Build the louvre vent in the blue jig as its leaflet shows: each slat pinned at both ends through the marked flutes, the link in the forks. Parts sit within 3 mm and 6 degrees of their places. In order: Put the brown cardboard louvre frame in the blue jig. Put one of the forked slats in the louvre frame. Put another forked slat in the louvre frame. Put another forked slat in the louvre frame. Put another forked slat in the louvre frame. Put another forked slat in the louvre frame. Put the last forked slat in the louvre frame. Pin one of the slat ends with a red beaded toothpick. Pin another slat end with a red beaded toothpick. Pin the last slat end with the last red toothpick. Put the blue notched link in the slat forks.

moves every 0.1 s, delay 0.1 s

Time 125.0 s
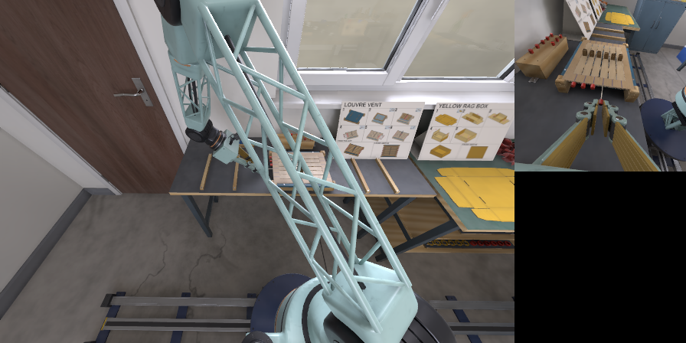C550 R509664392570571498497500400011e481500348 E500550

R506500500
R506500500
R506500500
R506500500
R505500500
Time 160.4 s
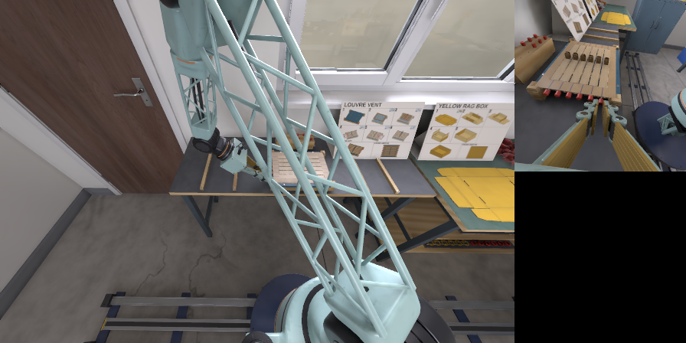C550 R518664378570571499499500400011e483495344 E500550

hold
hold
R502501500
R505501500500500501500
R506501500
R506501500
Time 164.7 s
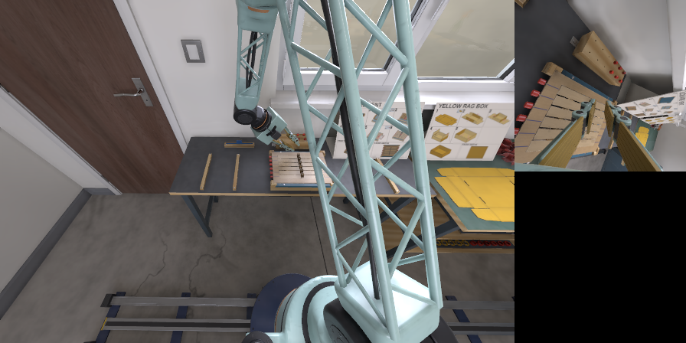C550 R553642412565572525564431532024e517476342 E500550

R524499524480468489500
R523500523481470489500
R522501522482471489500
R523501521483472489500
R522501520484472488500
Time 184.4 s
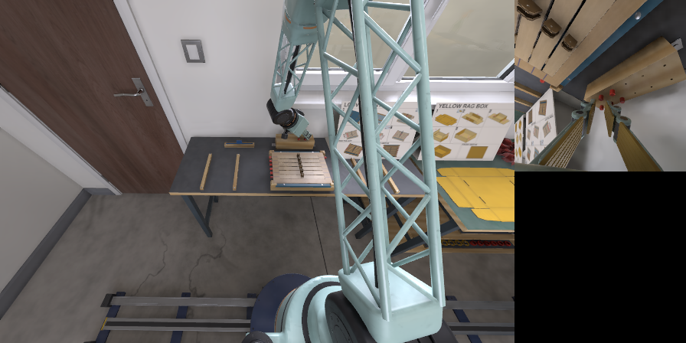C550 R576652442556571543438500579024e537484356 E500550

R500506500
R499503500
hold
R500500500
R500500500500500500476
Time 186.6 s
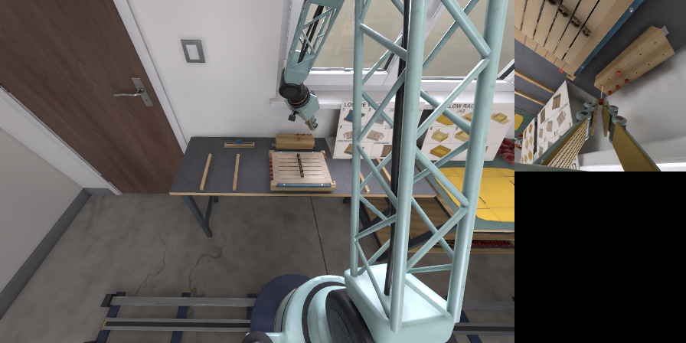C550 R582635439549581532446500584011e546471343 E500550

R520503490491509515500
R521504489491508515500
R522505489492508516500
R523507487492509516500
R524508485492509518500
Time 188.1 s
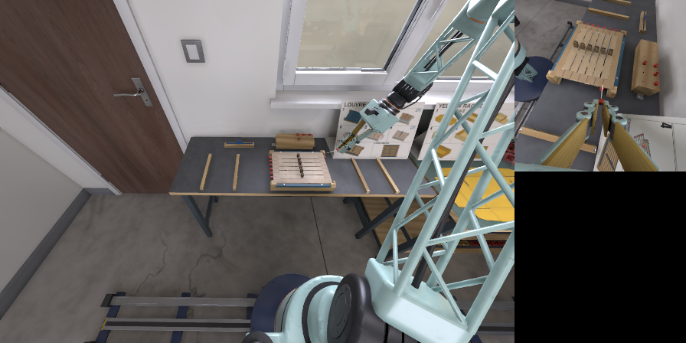C550 R618650410450587497494499600011e616488345 E500550

R512519480498507519500
R506522485499505514500
R502526490499503509500
R499522495499501504500
R498515498
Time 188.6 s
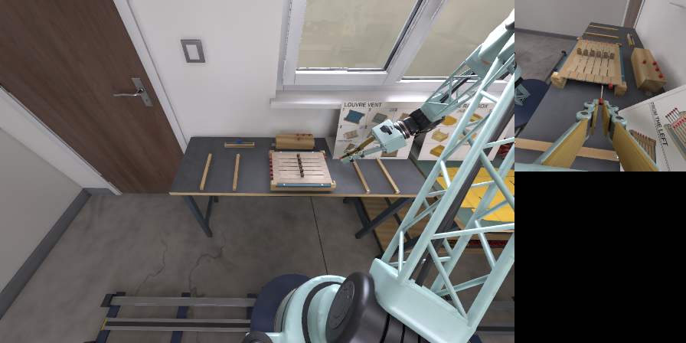C550 R622661403429571502503500600011e638505346 E500550

R498507499
hold
hold
hold
hold
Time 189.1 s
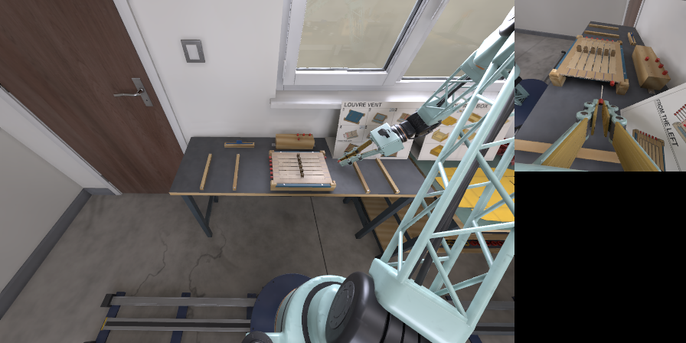C550 R621664402430571502503500600011e639507348 E500550

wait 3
R499500500
R497500500
R495500500
R494500500
R494500500
R494500500
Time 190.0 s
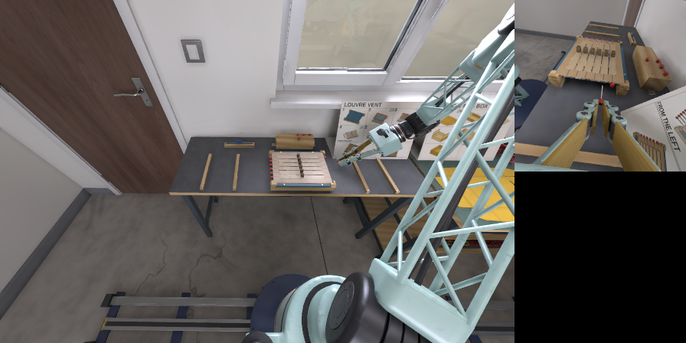C550 R620664403430571502503500600011e638507348 E500550

R494500500
R494500500
R494500500
R494500500
R494500500
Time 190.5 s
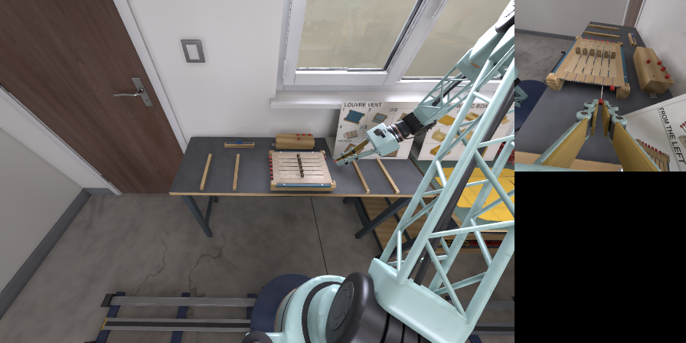C550 R616664403430571502503500600011e637506349 E500550

R494500500
R494500500
R494500500
R494500500
R494500500
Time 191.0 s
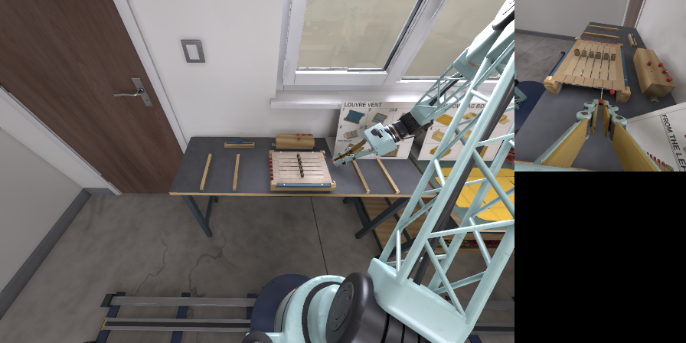C550 R613664403430571502503500600011e635505349 E500550

R494500500
R494500500
R494500500
R494500500
R494500500
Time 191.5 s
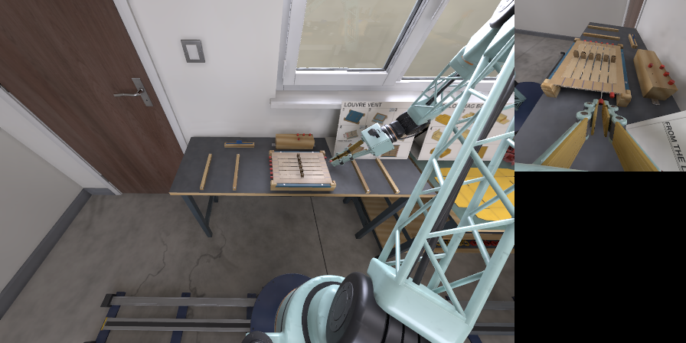C550 R610664403430571502503500600011e633504350 E500550

R494500500
R494500500
R494500500
R494500500
R494500500
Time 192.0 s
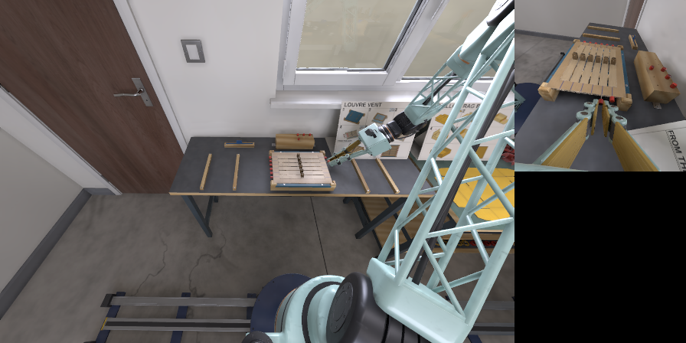C550 R607664403430571502503500600011e631504351 E500550

R494500500
R494500500
R494500500
hold
hold
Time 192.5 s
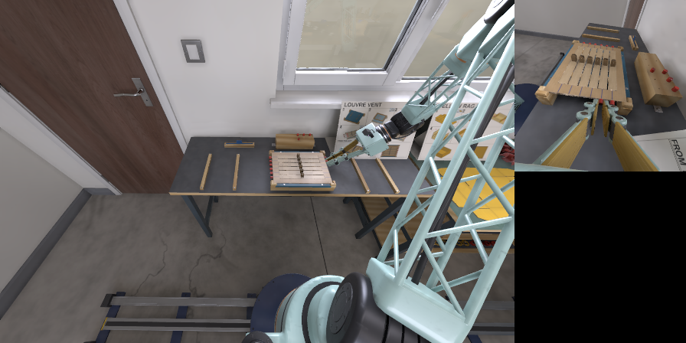C550 R604664403430571502503500600011e630503351 E500550

hold
R499500500500500500510
R498500500500500500504
hold
hold
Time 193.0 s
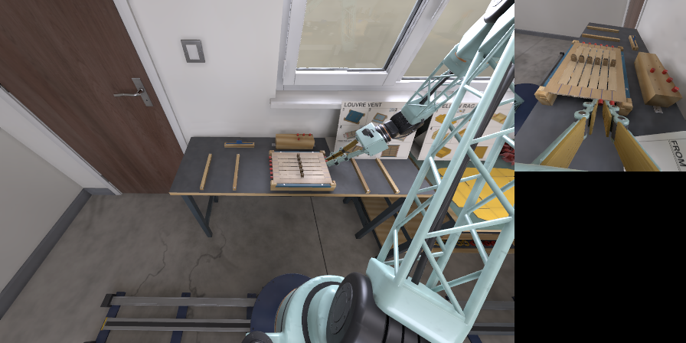C550 R604664403430571502503500600020e629503351 E500550

hold
hold
hold
hold
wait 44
R503496500
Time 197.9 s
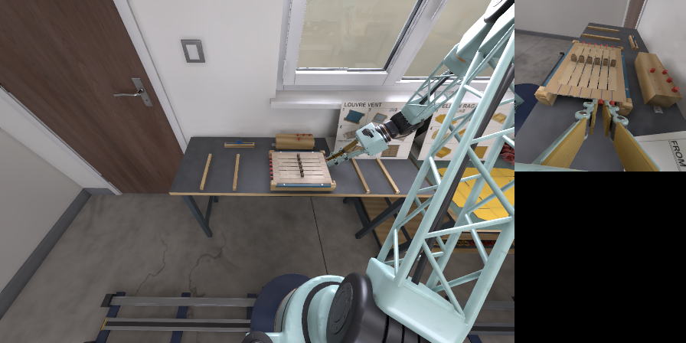C550 R604664403430571502503500600014e629503351 E500550

R507489500
R507477500
R503469501500499499509
R497471504500498495500
R492479507500496491500
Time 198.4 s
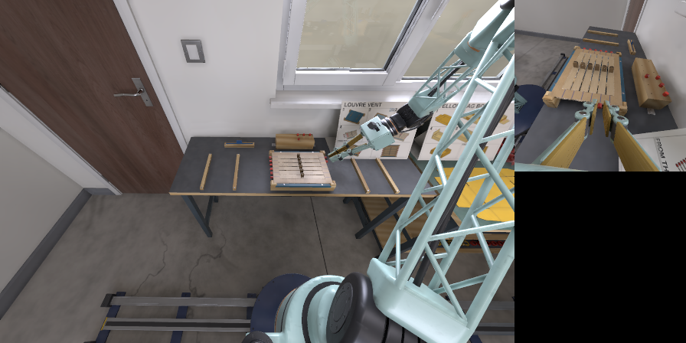C550 R606654403431572502503500600019e628497347 E500550

R486489512501493485500
R483495516502492481500
R479497519502491476500
R479497520502490474500
R477496521504489472500
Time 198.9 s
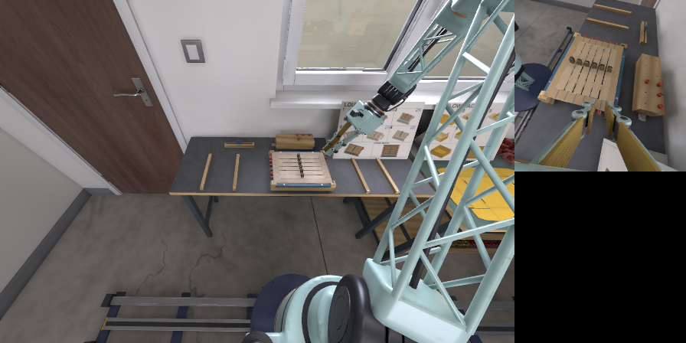C550 R598650411456590496490499599024e607484346 E500550

R478496522505489472500
R477495522506489473500
R479497521507490475500
R479497519507491477500
R481496518507491479500
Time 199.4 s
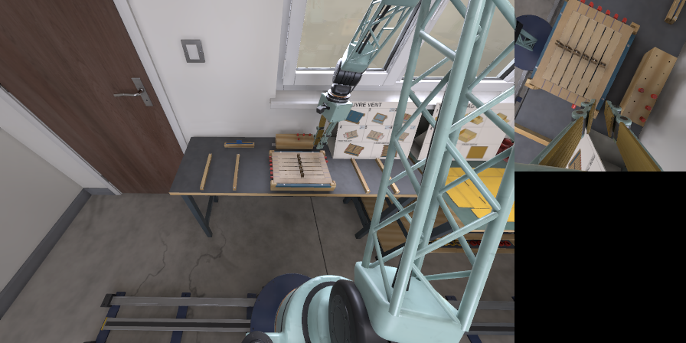C550 R587648422499600500471500596024e577475346 E500550

R482497517508491481500
R484497516508492482500
R484497516508492483500
R485498515508492484500
R485497514509492486500
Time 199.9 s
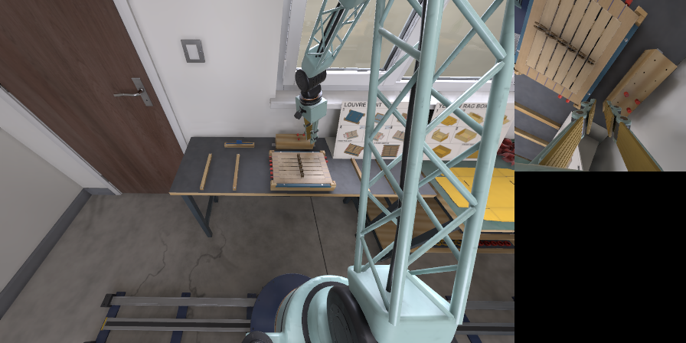C550 R579646430529595513457500590024e557473346 E500550

R485498514509492486500
R485497514510492486500
R484498515510492485500
R485498514510492485500
R485500514509492486500
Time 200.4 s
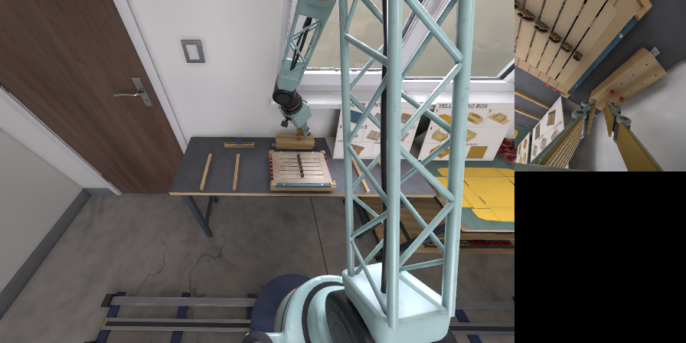C550 R571644438547582532445499584024e542475347 E500550

R489505511507494489500
R492510509506495492500
R496514505
R498511501502499498500
R500506500
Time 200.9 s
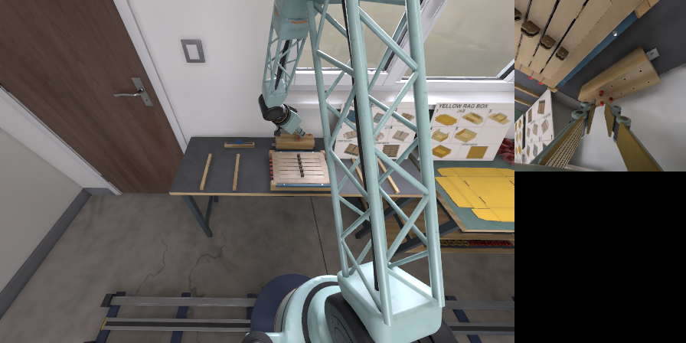C550 R567648442555571543438500579024e532482353 E500550

hold
hold
hold
hold
R500503500
R501507500
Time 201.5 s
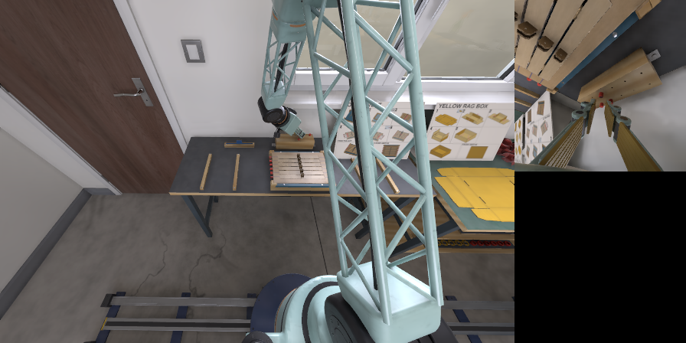C550 R567649442555571544438500579024e531484354 E500550

R501510500
R501510499
R500509499
R500507500
hold
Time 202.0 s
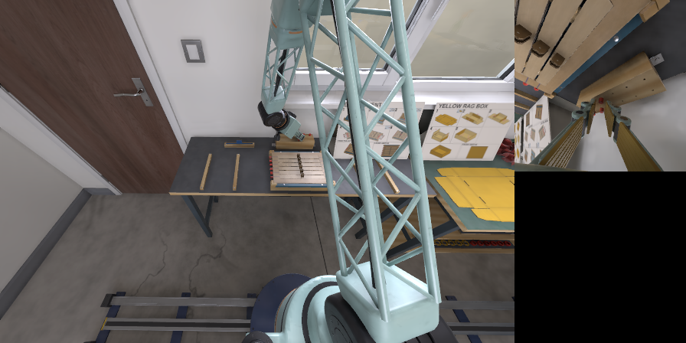C550 R567654442556571544438500579024e531486357 E500550

hold
hold
R500500500500500500476
hold
hold
hold
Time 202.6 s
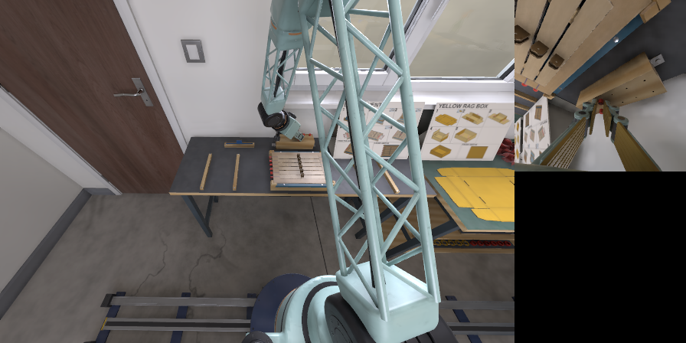C550 R567654442556571544438500579012e531487357 E500550

hold
hold
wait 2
R500491500
R500481500
R500466499
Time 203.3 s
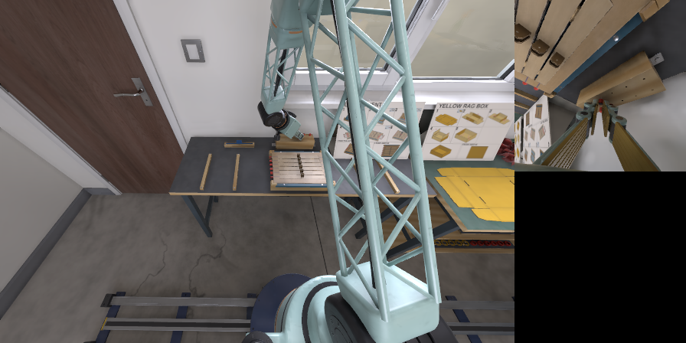C550 R567652442556571544438500579011e531486357 E500550

R501459500
R505461498498502502500
R510473496496504505500
R518488492493507509500
R523496489491509513500
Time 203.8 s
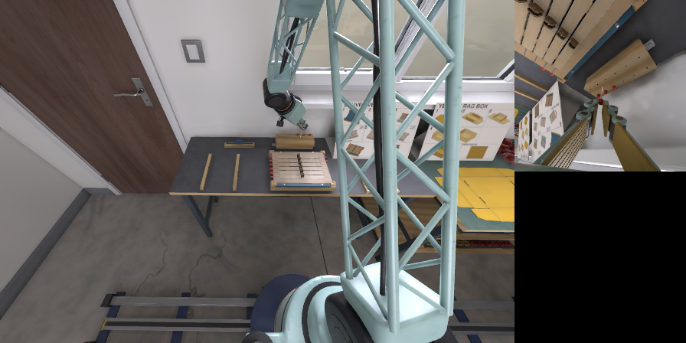C550 R570635441553575539441500581011e536474345 E500550

R524501489490509515500
R524503488491509515500
R524504488491509515500
R525505487491509515500
R526506485491508516500
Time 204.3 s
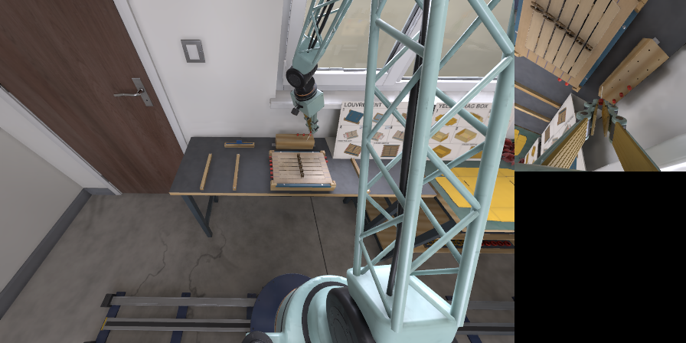C550 R582636434537591520455499589011e551470341 E500550

R527507484491508517500
R528508482491509518500
R529510480491510520500
R531512477491510521500
R532513476493510523500
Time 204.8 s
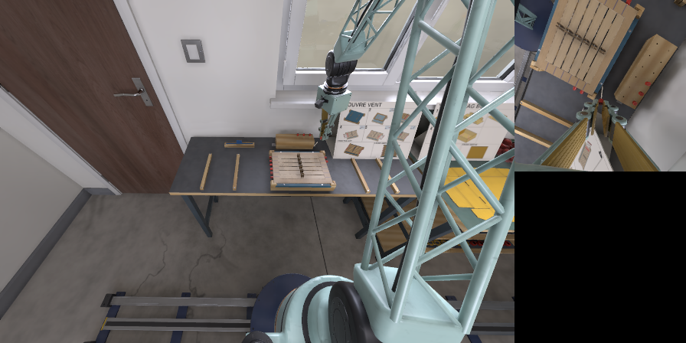C550 R596640425510600502469501595011e571471341 E500550

R531515475494510524500
R531515474494510524500
R529516472495509525500
R528517471496509526500
R527517471498509525500
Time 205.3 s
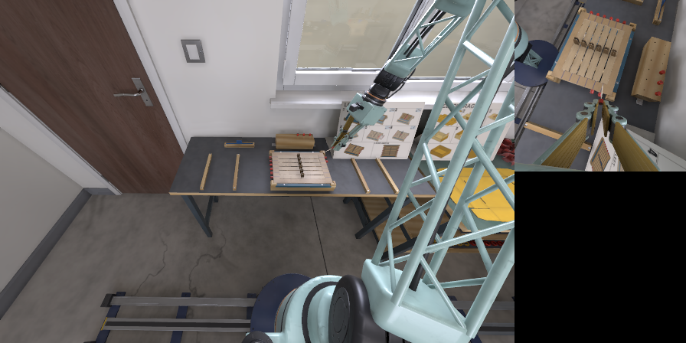C550 R611647411469595495485500599011e600479343 E500550

R524518472498509525500
R520518473498509523500
R517519477498507520500
R510520482498505515500
R505525488498504510500
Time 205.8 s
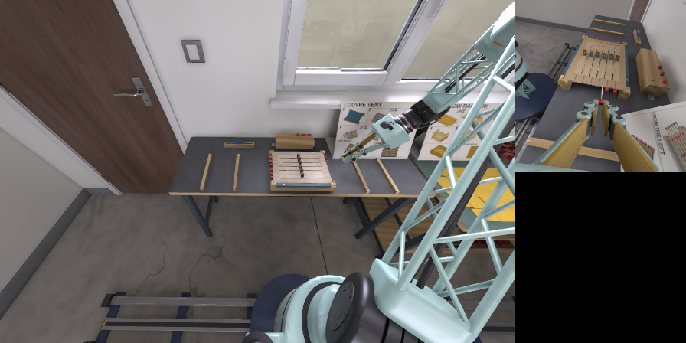C550 R621655398435576501500499600011e631495342 E500550

R500524493499502505500
R499518496
R498510499
hold
hold
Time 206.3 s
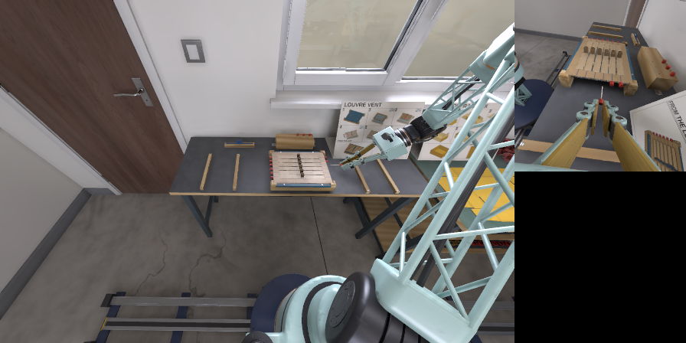C550 R621664396429571502503500600011e641505345 E500550

hold
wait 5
R499500500
R496500499
R494500499
R494500500
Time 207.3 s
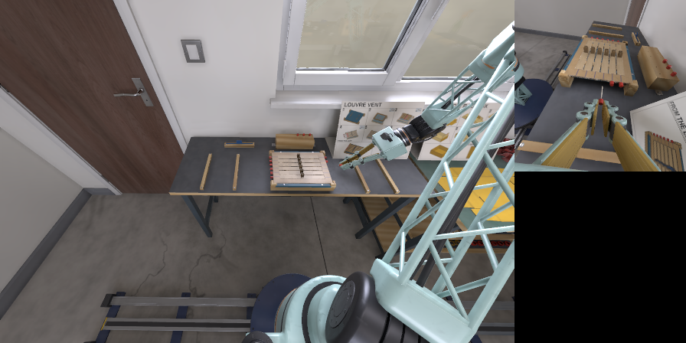C550 R621664396430571502503500600011e640505345 E500550

R495500500
R494500500
R494500500
R494500500
R494500500
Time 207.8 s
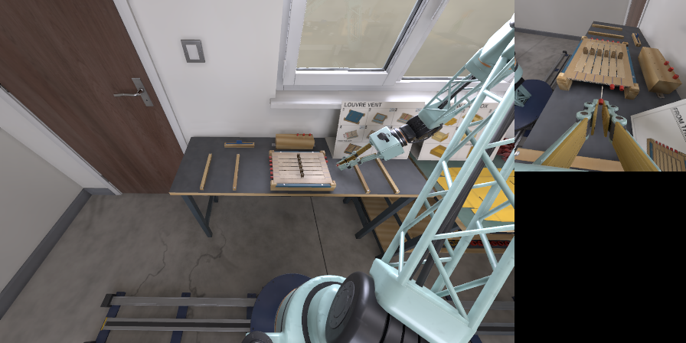C550 R617664396430571502503500600011e638504345 E500550

R494500500
R494500500
R494500500
R494500500
R494500500
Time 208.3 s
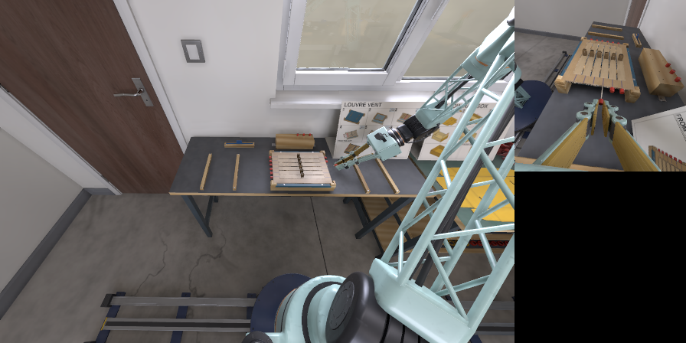C550 R614664396430571502503500600011e637503346 E500550

R494500500
R494500500
R494500500
R494500500
R495500500
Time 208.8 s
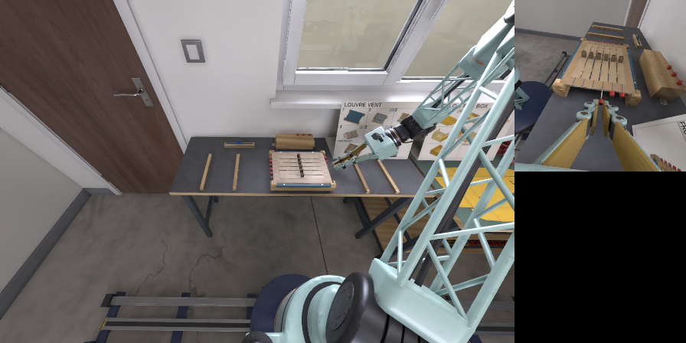C550 R611664396430571502503500600011e635502347 E500550

R495500500
R494500500
R493500500
R500500500
hold
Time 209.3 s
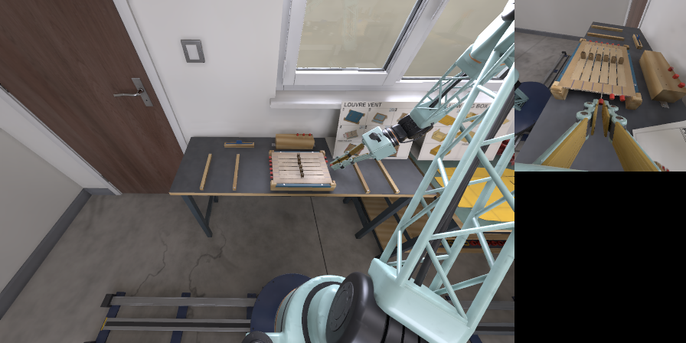C550 R609664396430572502503500600011e633501347 E500550

hold
hold
hold
hold
R503500499
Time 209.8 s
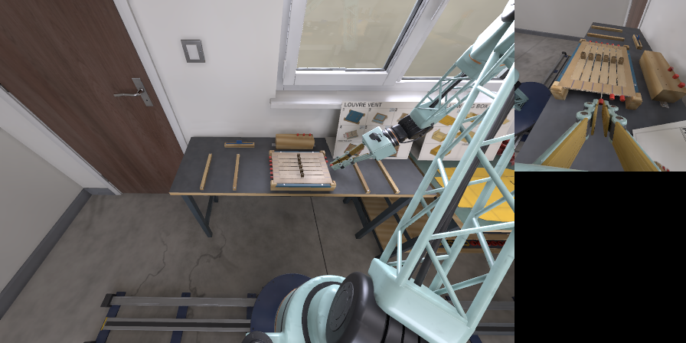C550 R609664396430571502503500600011e634502347 E500550

R506501499
R505501500
hold
R501500500
hold
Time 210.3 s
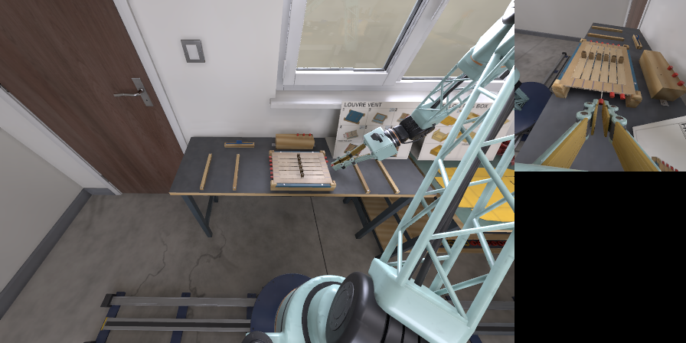C550 R611665396429571502503500600011e635503347 E500550

R500500500
R498500500
R495500500
R494500500
R494500500
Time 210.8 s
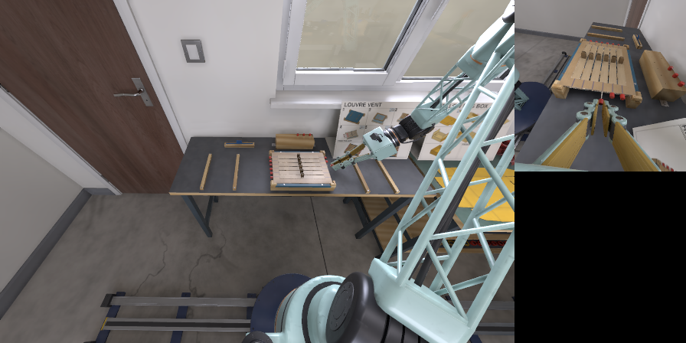C550 R610664396430571502503500600011e634502347 E500550

R493500500
R492501500
R501501500500500500500
hold
hold
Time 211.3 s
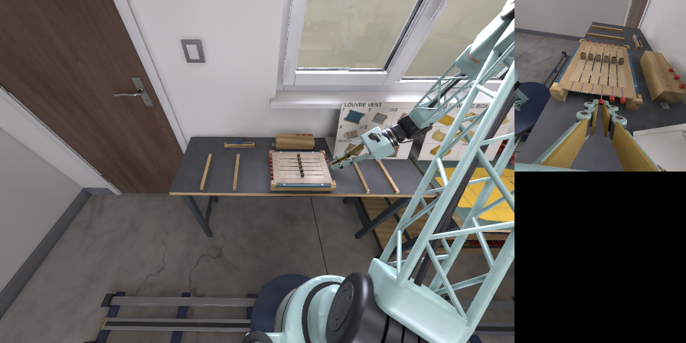C550 R609664396430572502503500600011e633501347 E500550

hold
hold
hold
R504500501500499501500
R507501501
